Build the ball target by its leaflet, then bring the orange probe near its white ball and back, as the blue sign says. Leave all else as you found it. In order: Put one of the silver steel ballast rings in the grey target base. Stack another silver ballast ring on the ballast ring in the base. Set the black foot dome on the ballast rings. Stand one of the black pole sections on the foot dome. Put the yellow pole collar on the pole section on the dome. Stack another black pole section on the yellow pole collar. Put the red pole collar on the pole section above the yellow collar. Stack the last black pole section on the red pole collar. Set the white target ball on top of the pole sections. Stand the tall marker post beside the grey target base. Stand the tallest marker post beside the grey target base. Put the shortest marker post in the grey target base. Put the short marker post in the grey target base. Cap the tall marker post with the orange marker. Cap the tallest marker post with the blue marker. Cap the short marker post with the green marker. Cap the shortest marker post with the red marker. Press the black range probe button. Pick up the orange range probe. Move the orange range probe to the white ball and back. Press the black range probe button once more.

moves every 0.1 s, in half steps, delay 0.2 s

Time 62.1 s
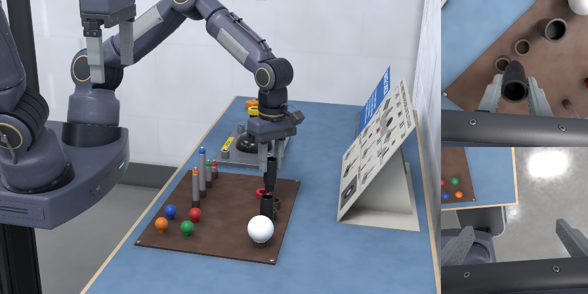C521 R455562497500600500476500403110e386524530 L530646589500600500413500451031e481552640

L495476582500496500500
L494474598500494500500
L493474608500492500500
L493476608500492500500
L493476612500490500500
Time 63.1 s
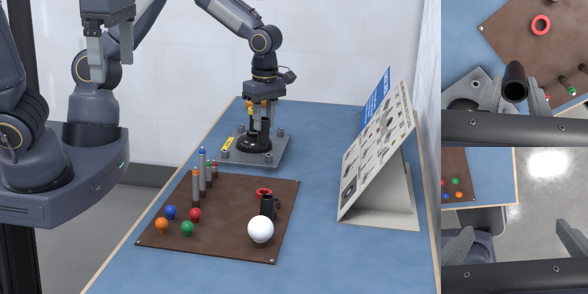C521 R455562497500600500476500403110e387524530 L528635635501600500420500440031e468537669

L493470608500488500500
L494470606500488500500
L495470610500488500500
L493472608502492500500
L494476606502492500500
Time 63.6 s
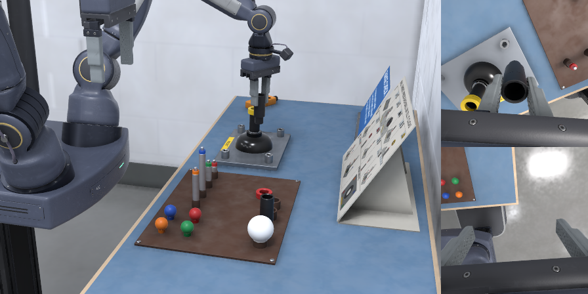C521 R455562497500600500476500403110e387524530 L527627664500600499428500431031e458534680

L494484592
L495496576500498500500
L497506548
L497514522
L498510506
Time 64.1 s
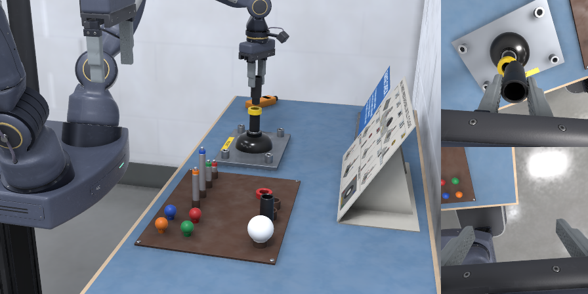C521 R455562498500600500476500403110e387524530 L526622690500600500432500427031e454534686

hold
L498498500
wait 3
L498498498
hold
L496498498
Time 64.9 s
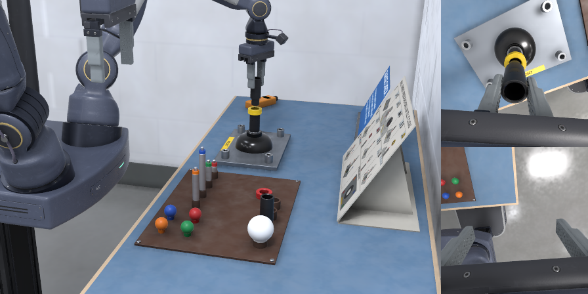C521 R455562498500600500476500403110e387524530 L526625693500600500432500427031e454534687

hold
hold
hold
L498508500
L498516500
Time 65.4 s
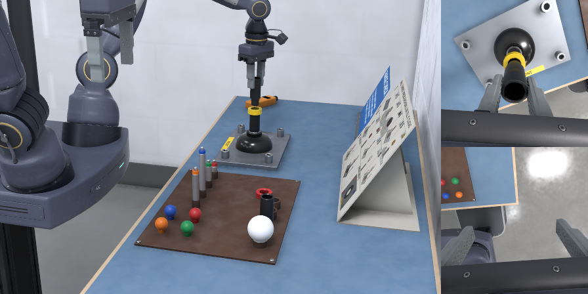C521 R455562498500600500476500403110e387524530 L526625693500600500432500427031e454534686

L498522500
L498524500
L498522500
L498520500
L498518500
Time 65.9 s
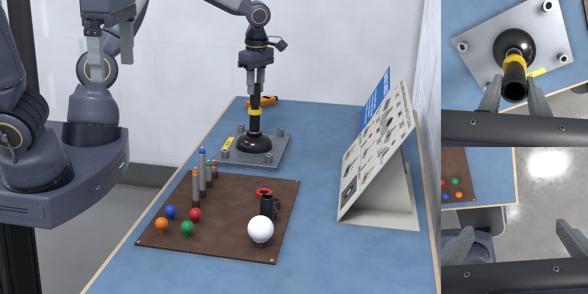C521 R455562498500600500476500403110e387524530 L526630693500600500432500427031e456535687

L498514500500500500523
hold
L498502500
hold
L498496500
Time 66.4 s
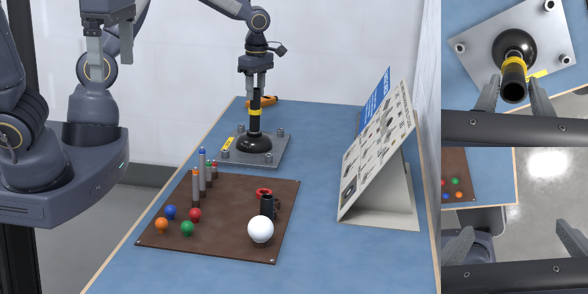C521 R455562497500600500476500403110e387524530 L526633693500600500432500427038e458536687

hold
hold
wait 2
L498486500
L498472500
L502456496
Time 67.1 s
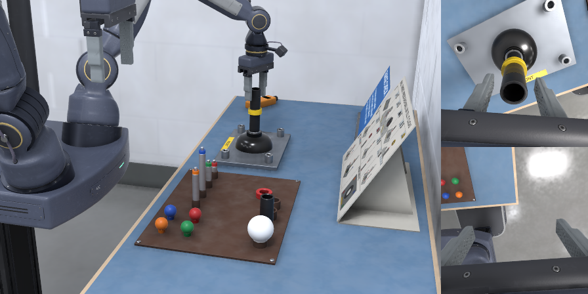C521 R455562498500600500476500403110e387524530 L526633693500600500432500427054e458536687

L508448492500500500508
L517456481
L524476467
L525504445
L522524429
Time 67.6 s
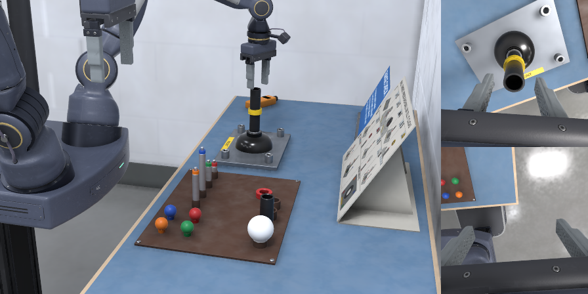C521 R455562498500600500476500403110e387524530 L528623691500600500432500427062e456535686

L515538415
L506546408
L495548410
L489548409
L487546411
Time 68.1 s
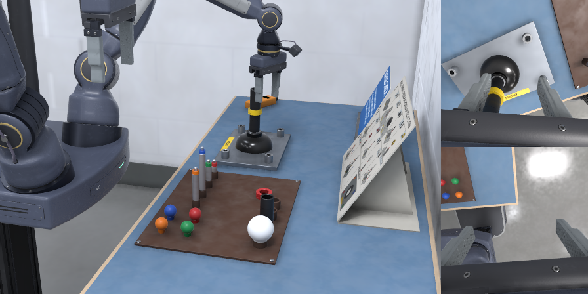C521 R455562497500600500476500403110e387524530 L533630671500600500432500427062e463537680

L485546409
L485548409
L487548411
L491548411
L493550409
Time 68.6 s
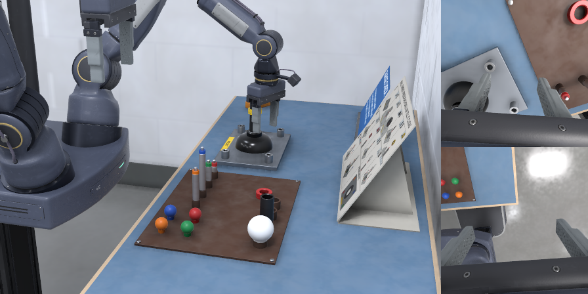C521 R455562497500600500476500403110e387524530 L530643646500600500432500427062e470540670

L497552412
L499550416e537538450
L499548420
L498542428498500498500
L497528450
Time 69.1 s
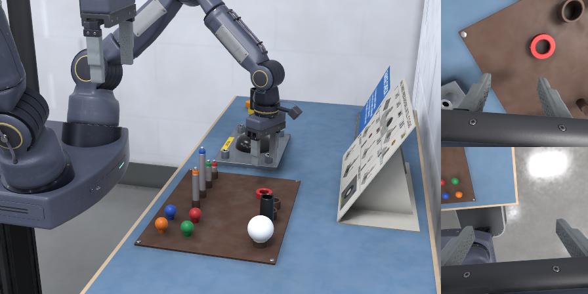C521 R455562497500600500476500403110e386524530 L529657622499600501432500427062e480548656

L494516472
L497506488
hold
hold
hold
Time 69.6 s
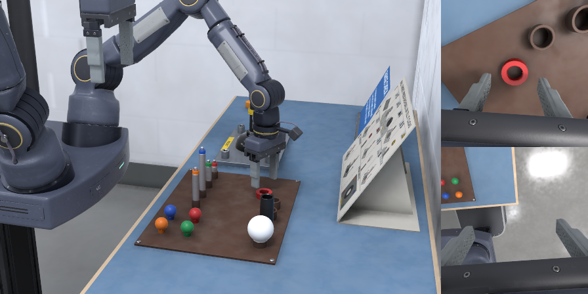C521 R455562497500600500476500403110e386524530 L528665610500600500432500427062e484553648

hold
hold
hold
L500498502
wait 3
L498506502
L498516502
L498530502
L498540500
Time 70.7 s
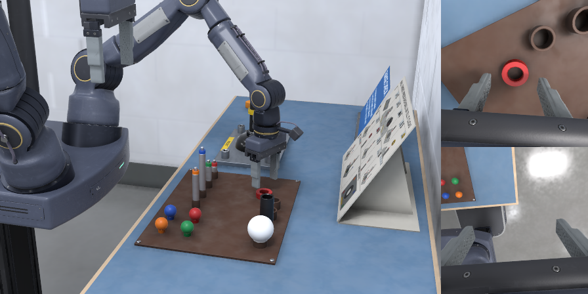C521 R455562497500600500476500403110e386524530 L529665610500600500432500427062e484553648

L498534500
L498522502
hold
hold
hold
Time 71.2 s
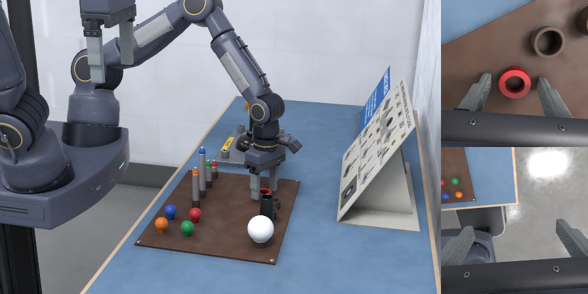C521 R455562497500600500476500403110e386524530 L529673610500600500432500427062e487558646

L500500500500500500467
hold
L498498502
hold
hold
